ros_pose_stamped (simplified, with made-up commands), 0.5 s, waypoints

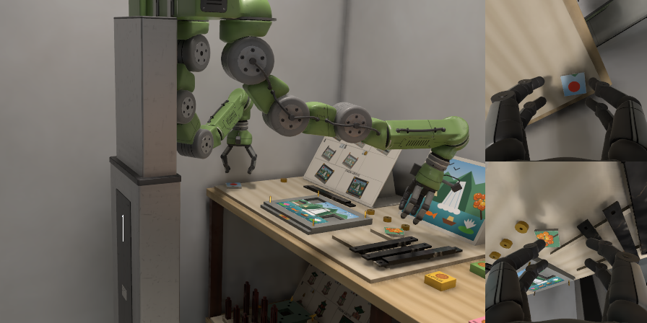R 569 -291 96, -29 23 -93, -63 -78 0, 61, tips 19 -39 147, 18 38 147, -18 39 146, -18 -39 146. L 367 379 87, 0 -1 -100, -84 54 0, 66, tips 19 41 147, 18 -41 147, -18 -41 147, -18 41 147. Base. Camera -560 -1414 581, 45 86 -22, 89 -46 3
right_pose: {position: {x: 0.5692, y: -0.2910, z: 0.0959}, orientation: {x: -0.926, y: 0.326, z: 0.177, w: 0.064}}
right_gripper: {position: 0.0612}
right_thumb: {thumb_x: 0.0185, thumb_y: -0.0388, thumb_z: 0.1466}
right_index: {index_x: 0.0184, index_y: 0.0384, index_z: 0.1466}
right_middle: {middle_x: -0.0184, middle_y: 0.0386, middle_z: 0.1464}
right_ring: {ring_x: -0.0184, ring_y: -0.0388, ring_z: 0.1464}
left_pose: {position: {x: 0.3666, y: 0.3785, z: 0.0871}, orientation: {x: 0.482, y: -0.876, z: 0.002, w: 0.002}}
left_gripper: {position: 0.0660}
left_thumb: {thumb_x: 0.0189, thumb_y: 0.0408, thumb_z: 0.1470}
left_index: {index_x: 0.0184, index_y: -0.0413, index_z: 0.1466}
left_middle: {middle_x: -0.0184, middle_y: -0.0409, middle_z: 0.1467}
left_ring: {ring_x: -0.0184, ring_y: 0.0409, ring_z: 0.1466}
base: {forward: 0.0000, left: 0.0000, turn_left: 0.000}

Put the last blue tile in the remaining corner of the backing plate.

right_pose: {position: {x: 0.5693, y: -0.2907, z: 0.0958}, orientation: {x: -0.926, y: 0.326, z: 0.178, w: 0.065}}
right_index: {index_x: 0.0184, index_y: 0.0378, index_z: 0.1467}
right_middle: {middle_x: -0.0184, middle_y: 0.0385, middle_z: 0.1464}
right_ring: {ring_x: -0.0184, ring_y: -0.0379, ring_z: 0.1464}
left_pose: {position: {x: 0.3594, y: 0.4019, z: 0.0745}, orientation: {x: 0.571, y: -0.821, z: -0.002, w: 0.003}}
left_thumb: {thumb_x: 0.0189, thumb_y: 0.0409, thumb_z: 0.1470}
left_index: {index_x: 0.0184, index_y: -0.0410, index_z: 0.1466}
left_middle: {middle_x: -0.0184, middle_y: -0.0413, middle_z: 0.1467}
left_ring: {ring_x: -0.0184, ring_y: 0.0403, ring_z: 0.1466}
base: {forward: 0.0000, left: -0.0001, turn_left: 0.000}
